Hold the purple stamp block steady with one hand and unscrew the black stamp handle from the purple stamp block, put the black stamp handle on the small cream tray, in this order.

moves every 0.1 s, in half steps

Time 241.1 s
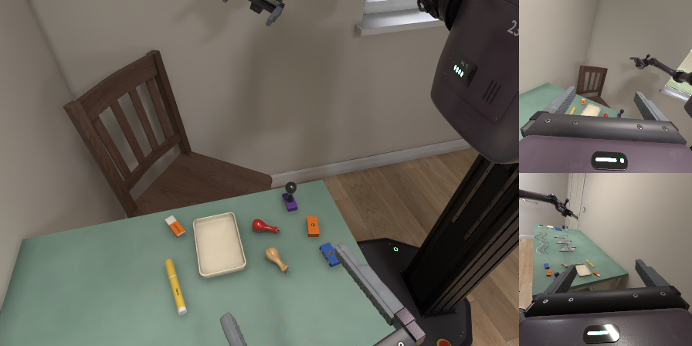C545 R490570460466507406412463529110e595565508 L506570284455507589586477545110e615565249

R502498500 L504498500
hold
Re490510497
Re487518495
R504498500e487518495
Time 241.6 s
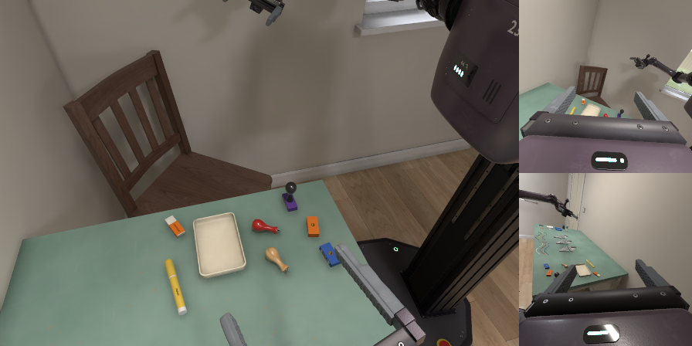C545 R490570460466507406412463529110e594567507 L506570284455507589586477545110e615565249

Re487516495
Re485518494
Re483518494
Re483518492
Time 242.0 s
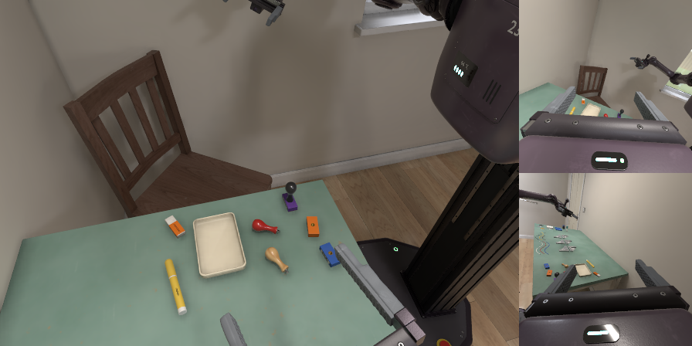C545 R490570460466507406412463529110e591572506 L506570284455507589586477545110e615565249

R502500498500500500460 L504500504498500500460
R505508490502498498460 L506508515494502501460
R510516483502496498460 L509514527490504503460
R512522477504494496460 L510520537486506502500
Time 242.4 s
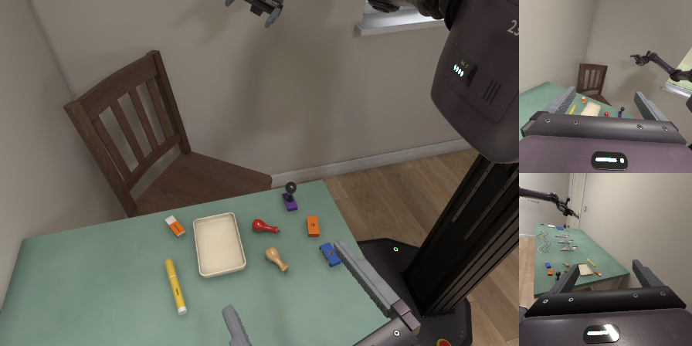C545 R490571459467508406411463528099e590573505 L506571286456510589587479545110e616564249

R513530471505494494460 L511528549480506502460
R514538461507492495466 L513536564474508503460
R519546456507490493500 L514544574467510505471
R521550452509490491500 L514546578465512504500
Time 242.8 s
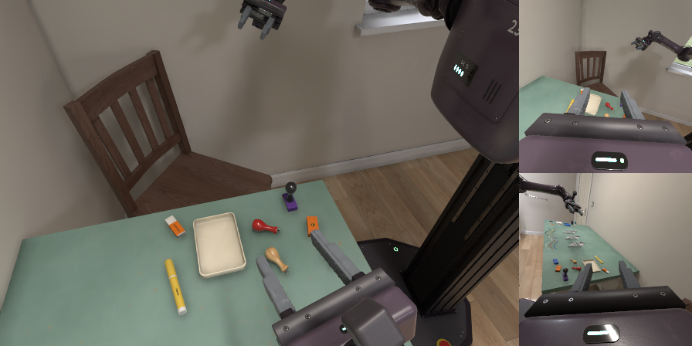C545 R493579451473513405409466522049e590573505 L508578299461524589590488543057e615562249

R521550452509490491500 L516546580465512504500
R519548452509490493500 L516546578467510505500
R519550452509490493500 L514546576467510505500
R521550450509490491500e484494500 L514546576465512504500
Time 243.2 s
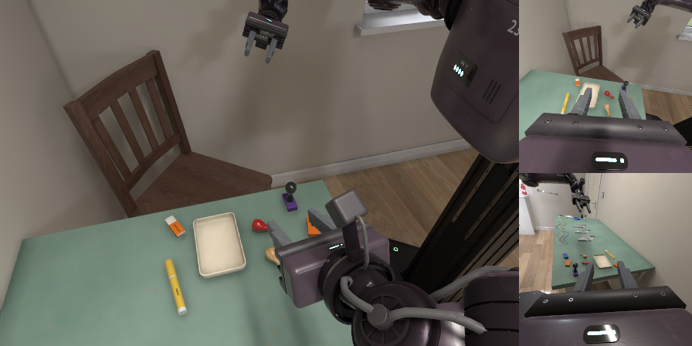C545 R497592439482522404405471511043e589572506 L511590318468548582594503535050e609565250

R521550450507490491500e480496500 L514546576465512504500
R519550452509490491500 L512546576465510504500
R519550452509490493500 L512544574465510504500
R521548452509490493500 L514544574467512505500
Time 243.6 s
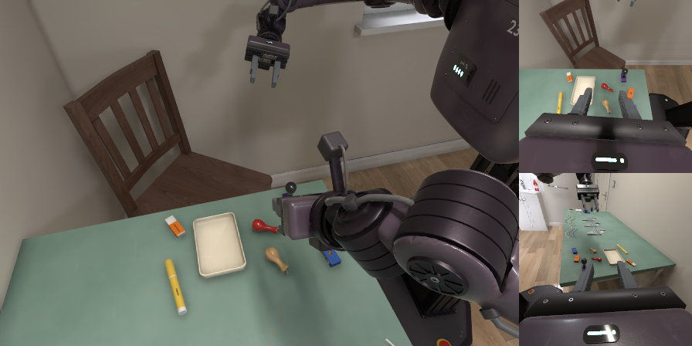C545 R501603428492529405403478501043e585571505 L513601335472567569596515524050e596571254

R521548452509490491500 L514544574467512505500e422512532
R521548452509490491500 L512542574465510504500e416490533
R521550452509490493500 L510542573465510504500e411480539
R521550452509488493500 L512542574465512504500e406470548
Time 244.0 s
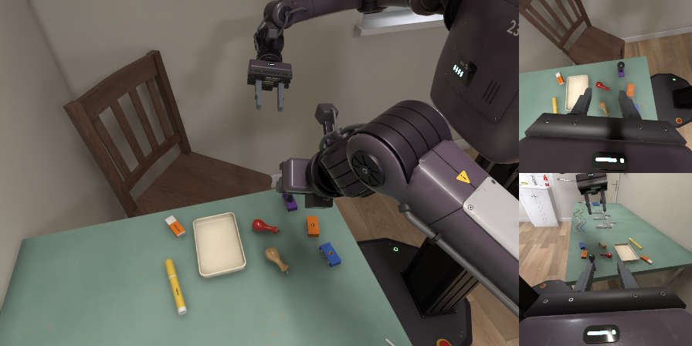C545 R505614418501535406402484493043e578574503 L515611352475582552597522511050e578570261

R521550452507488491500 L512542574465512504500e403458558
R521548450509490491500 L512542572467510505500e404446572
R521550452509490493500 L513542570467510505500e409444585
R521550454509490493500 L511538566469510505500e417442598
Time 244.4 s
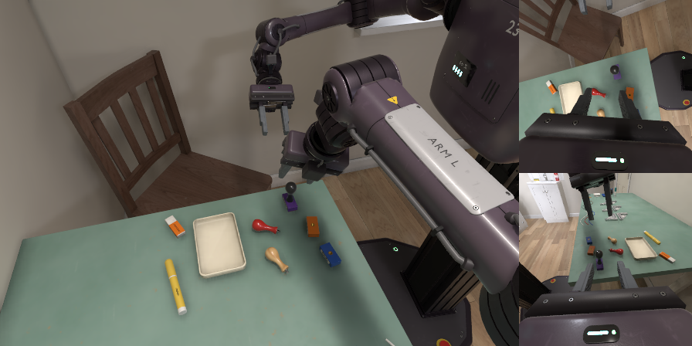C545 R508624408511540409402491484043e571582497 L517619366476591534596526498050e557559277

R519552456509490493500 L510532555474508503500e434444594
R517554458507492493500 L508520537481506504500e458462570
R514554463507494495500e467516470 L506510519490504503500e479478542
R513550471506494497500e474508477 L505506511494502501500e487482529
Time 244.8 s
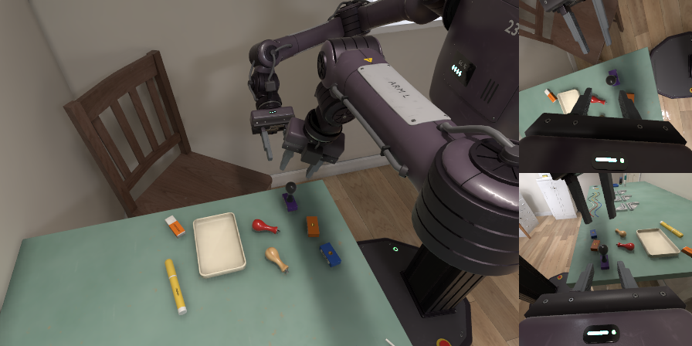C545 R512638398520544412403498476043e565588490 L518626377474595518595528487050e547550293

R510542479 L505506509496502500500e489482527
R507530489502498498500 L505504513496502500500e491482523
R505520494 L503504510496502502500e491486525
R502508496 Le495496513
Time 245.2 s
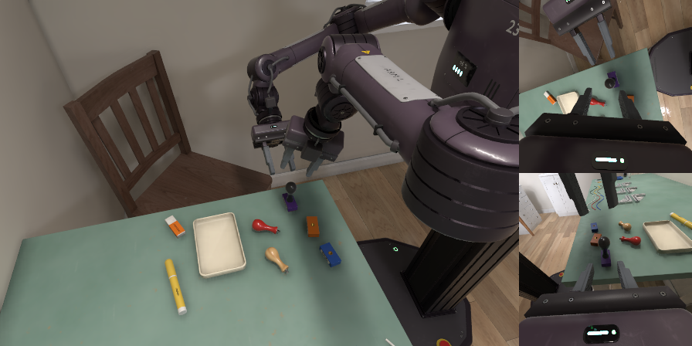C545 R513646395523545414403500474043e562590487 L518627380474596515595528485050e545546298

L504500500500500500500
hold
hold
L502498498
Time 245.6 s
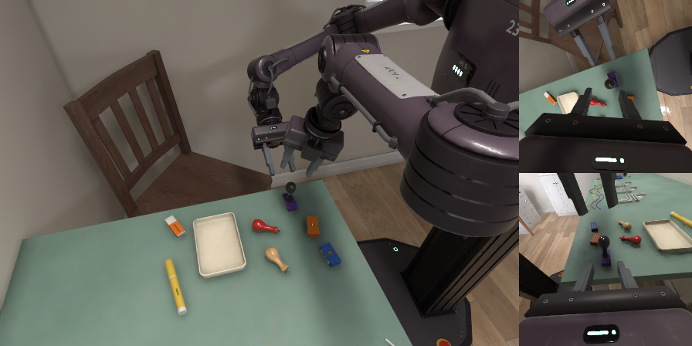C545 R513646395523545414403500474043e562590487 L519628380475596515595528485050e545546299

hold
L504496498
R504496498 L504496496
hold
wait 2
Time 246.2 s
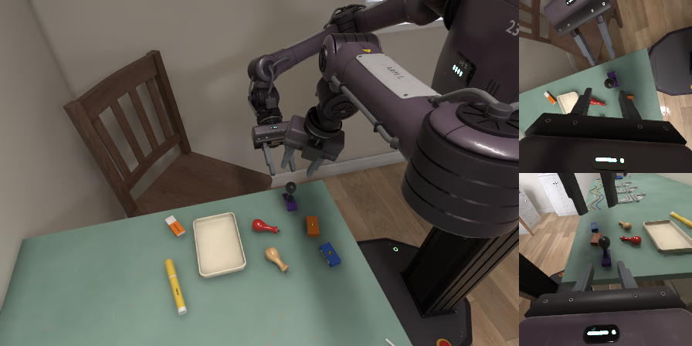C545 R513646395523545414403500474043e562590487 L519627380475596515595528485050e545546298

R506514483 L502504500496506496491
R511528469500498500500 L502510502493512491500e494490521
R512530465 L500518502489518489500e493476527
R509524469502498500500 L498522500488524485500e492480535
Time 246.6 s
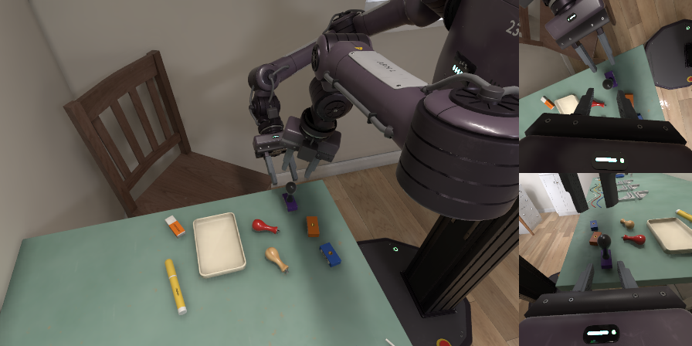C545 R515651390524545414404500474043e561593484 L519630380481597512595521476041e544543302

R511520473 L498522502486526482500e491482545
R509514475500500500500 L498522502486526482500e490482553
R508512479 L500520502488524485500e491492549
R508512479500500500460 L500516500489520489500e494500542
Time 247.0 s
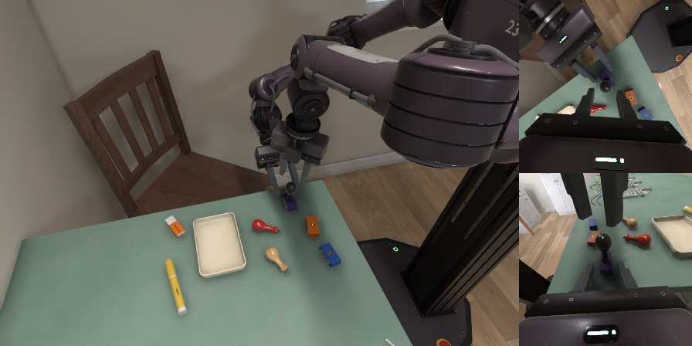C545 R516654385524545414404500473043e560596480 L518635381496600504590505456041e542540312

R505508487500500500460 L500512498493512493500e497500532
R503500494500500500460 L500506498496512496500e498502516
R502498498500500500460 L502500498498538498500
L504500498500566500500
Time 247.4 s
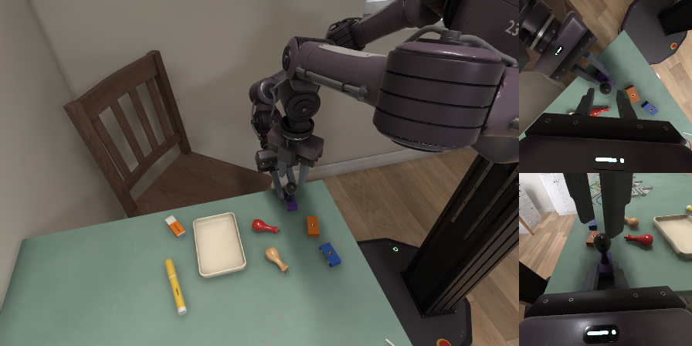C545 R516656383525545414404500473025e560597479 L517637381500600500584500446041e542540317

L502498498500578500500
L502498498500574500500
L502498498500544500500
L502498498500514500500
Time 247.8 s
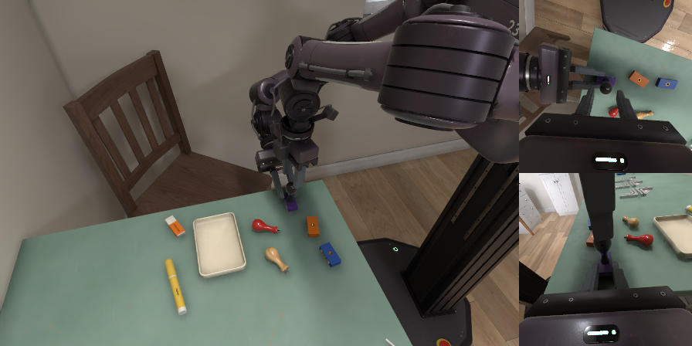C545 R517656383525545414404501473024e560597479 L517637381500600500543500410041e543535319

L502498498500502500500
hold
hold
L504514498500502500500
L504528498500504500500
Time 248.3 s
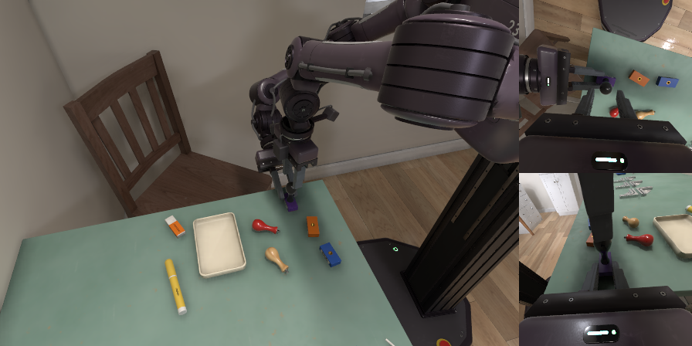C545 R517656383525545414404501473024e560597479 L517638381500600500541499409041e543536319

L504534498502506502500
L504532498502506502500
L504530496500504500500
L504526498500504500500
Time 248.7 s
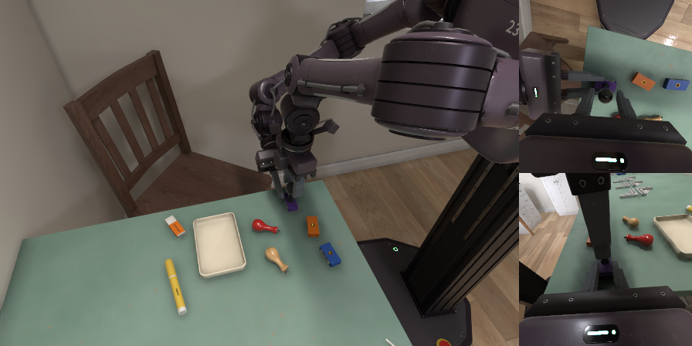C545 R517656383525545414404501473024e560597479 L518645381500600500538500407041e542540320

L502514498
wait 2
L504498498500500500476
hold
L502498498
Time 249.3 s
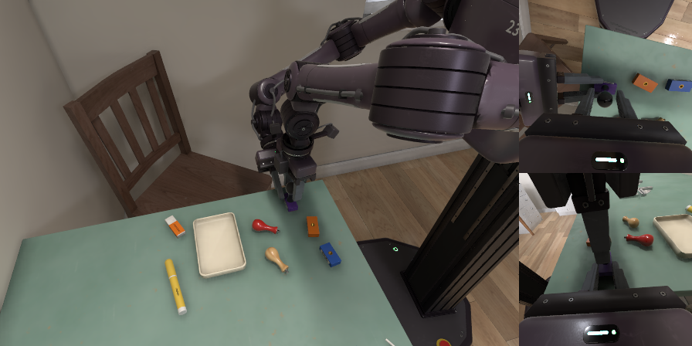C545 R517656383525545414404501473024e560597479 L518647381500600500537500407041e542541320

hold
hold
hold
L502500498500492500500
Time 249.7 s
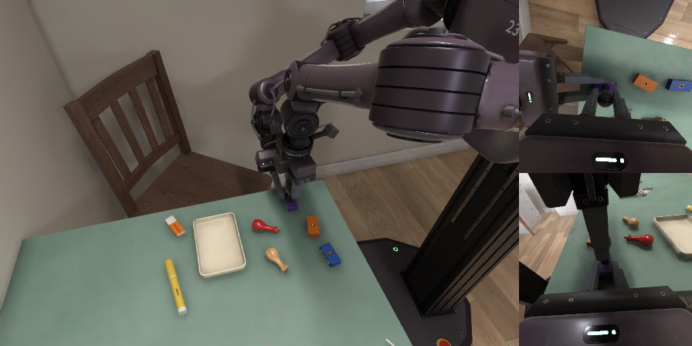C545 R517656383525545414404501473024e560597479 L518647381500600500537500407026e542541320

L502500498500456500500
L502500498502416500500
L502500496502396500500
L502500496500394500500
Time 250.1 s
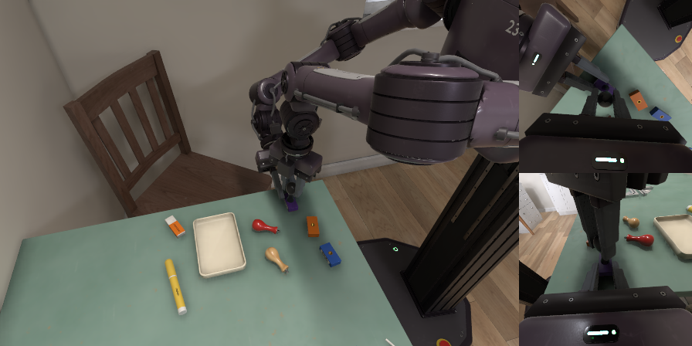C545 R517656383525545414404500472024e560597479 L518647381500600500579500438026e541546318

R502498500 L502500496500394500500
L502500496500394500500e498514496
L504500496500394500500e498502500
Re496502496 L504500496500394500500e500500502
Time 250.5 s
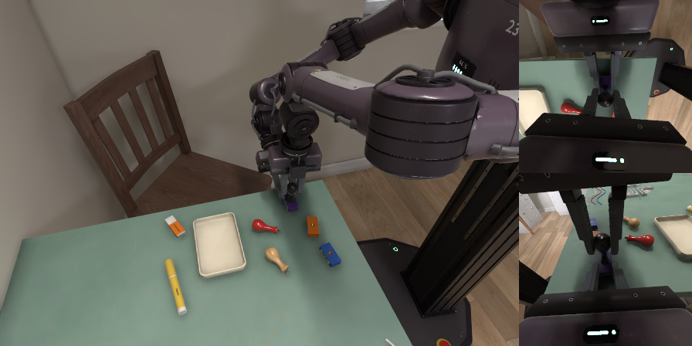C545 R517656383525545414404500472024e560597479 L517647381500600500597500525026e541549317

L506500497500394500500e498504500
L506500497500394500500e498502500
L506500497500396498500e502500502
L506500497500396498500e500502502
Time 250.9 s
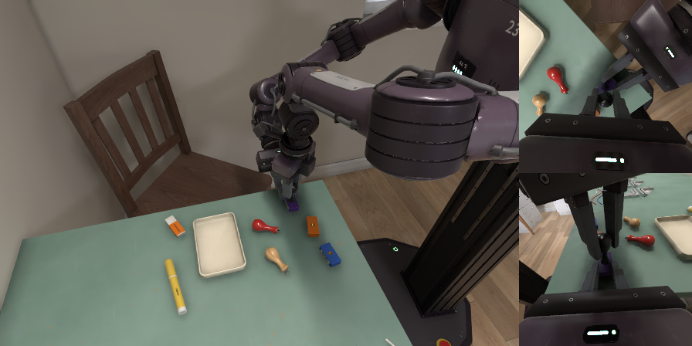C545 R517656383525545414404500472024e560597479 L517647381499600501558500582026e541550316

Re496500496 L508500497500396498500e500498504
L508500499500394498500e500500504
Re494496495 L508500499500394498500e499502506
Re494498499 L508500501500396500500e500506504
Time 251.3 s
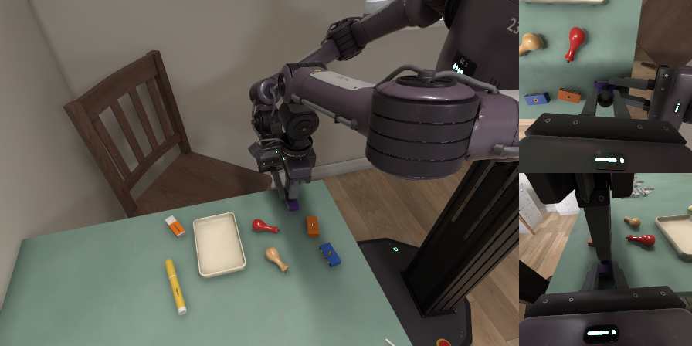C545 R517656383525545414404500472024e560596479 L517647380499600500471500596026e541549316

L508500501500396500500e500504504
Re494496497 L508500501500396498500e500500504
Re494498499 L506500501502394498500e500502504
Re500508496 L506500503500394500500e499500506
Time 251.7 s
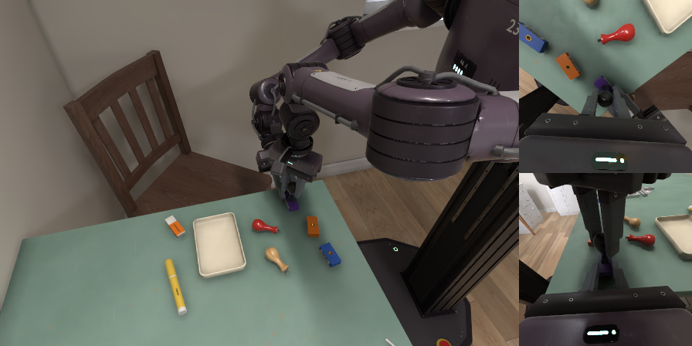C545 R517656383525545414404501472024e560596480 L518647380500600500411500545026e541550316

L506500503500396500500e499504506
Re497504494 L506500503502396500500e500502504
L504500502502396500500e500502502
L504500502502396500500e500502502
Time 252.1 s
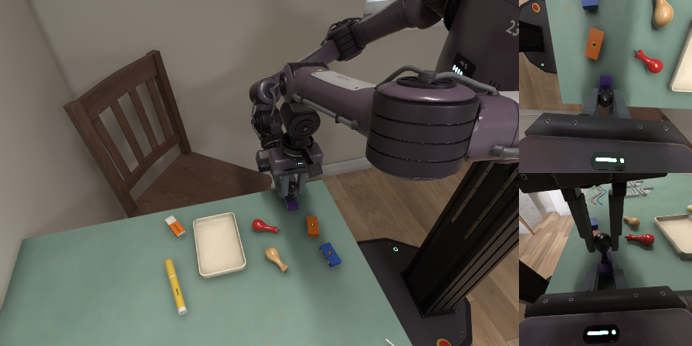C545 R517656383525545414404501472024e560597479 L518647380500600500405500467026e541550316

Re496500496 L504500502502394500500e500500504
L502500502502394500500e500502502
L502500502502394500500
L502500500502400500500
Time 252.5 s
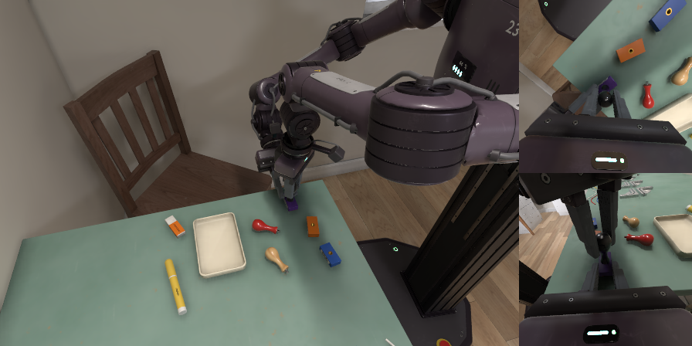C545 R517656383525545414404501473024e560597479 L518647381500600500458500409026e541551316

L502496500502424500500e498512500
Re494500495 L502494498502450500500e500486504
L502494500500476500500
L502494500500492500500
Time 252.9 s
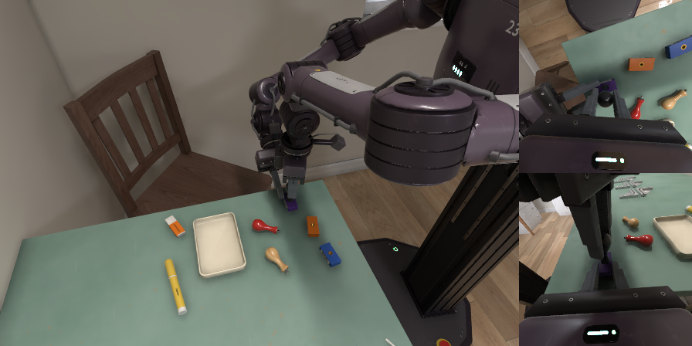C545 R516655383525545414404501473024e560597479 L518647380500600500489500401026e541551316

L502496500
hold
L502498498502502500511
hold
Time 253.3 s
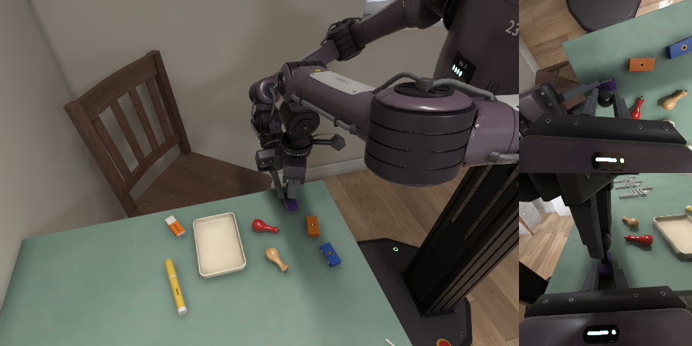C545 R516655383525545414404501473024e560597479 L518647381500600500489500401026e541551316

L502502500500508500500
L502502500500544500500
L502500498502586500500e499472506
L502498498502604502500
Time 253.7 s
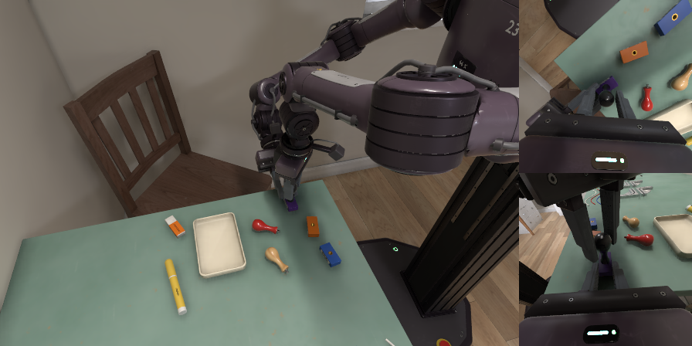C545 R517656383525545414404501473024e560597479 L518647381500600500447500415037e541548317

L502498496500606502500
L504498498500606500500
R502498498 L502498498500608500500e502468518
L502498498500608502500
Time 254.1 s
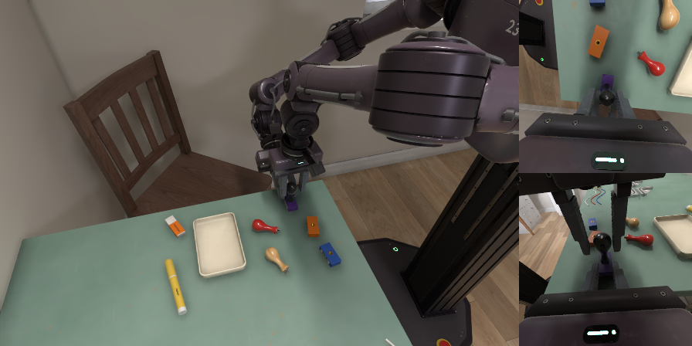C545 R517656383525545414404501473024e560597479 L518647381500600500402500480037e542541320

L502498498500608502500e505464525
L502500498500606500500
L502498498500606500500
L502498498500606500500
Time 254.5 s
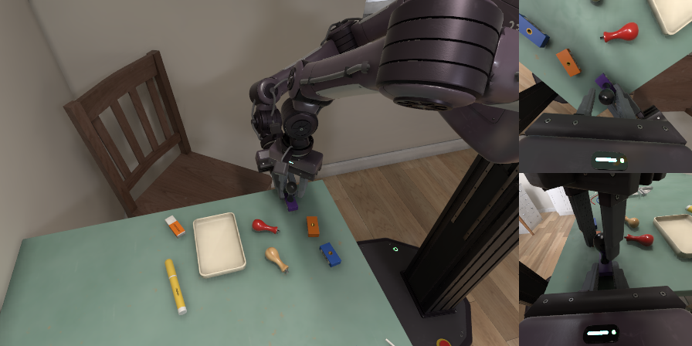C545 R517656383525545414404501473024e560597479 L518647381500600500419500558037e543534324

L502498498500606502500e502488514
L502498498500608502500e500500504
L502500498500608500500e498506500
L502500498500606500500e498508500
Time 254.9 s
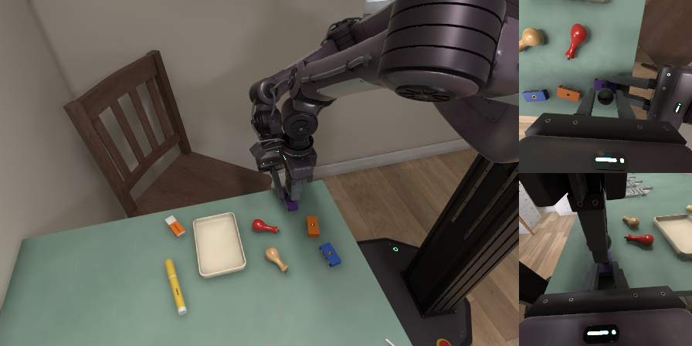C545 R517656383525545414404501473024e560597479 L518647381500600500487500599037e543532326

L502498498500606500500e500502502
L504498498500608500500e500502502
L502498498500608500500e500502502
L502498498500606502500e498506498
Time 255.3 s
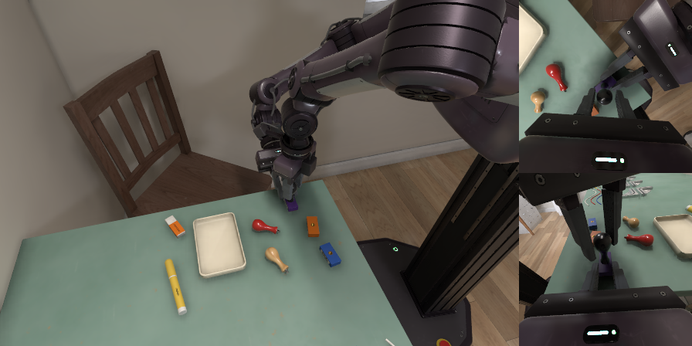C545 R517656383525545414404501473024e560597479 L518647381500600500564500577037e543532326

L502498498500606502500e500502502
L502500498500608500500e500502504
L502500498500608500500e500502504
L502498498500606500500e498506498
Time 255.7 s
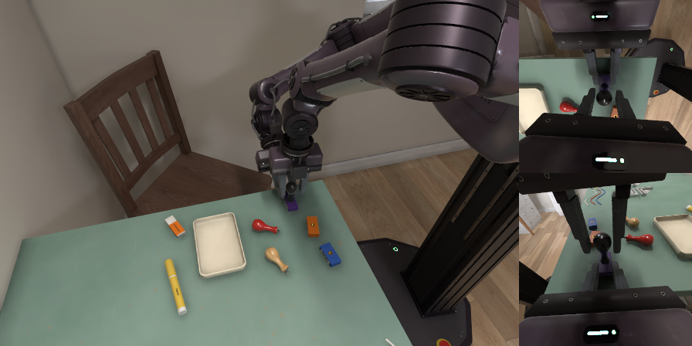C545 R517656383525545414404501473024e560597479 L518647381500600500600500506037e543532326

L502498498500606500500e500502504
L502498498500606500500e500500504
L504498498500608500500e500502504
L502498500500608500500e501496508
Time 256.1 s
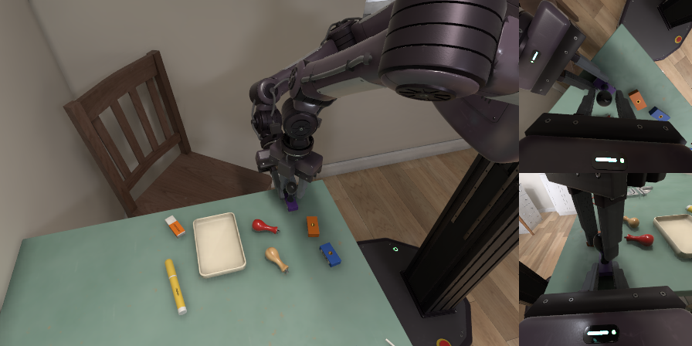C545 R517656383525545414404501473024e560597479 L518647381500600500573500431037e543532326

L502500500500602500480
L502498498500568500500
hold
L502498498500466500500
